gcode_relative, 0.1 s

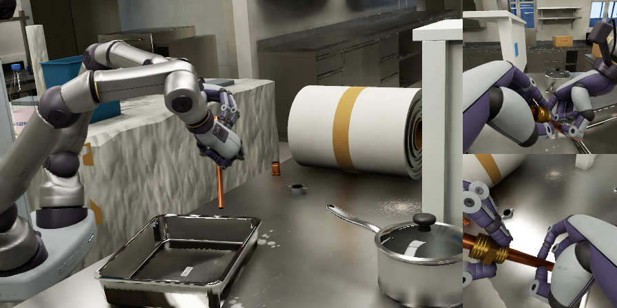R 594 -155 1071, -35 60 -72, 91 4 -41, 0, tips 17 38 113, 24 63 115, 6 32 79, -11 28 70. L 594 -115 1148, 10 -65 -75, -94 19 -30, 23, tips 17 -28 137, 24 -66 137, 6 -69 138, -13 -64 134. Camera 837 -1513 1472, -15 95 -27, 99 13 -9

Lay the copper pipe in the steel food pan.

T2 G91 G1 X0.7 Y-6.9 Z-8.3 A0.0 B0.0 C0.0 S7.6
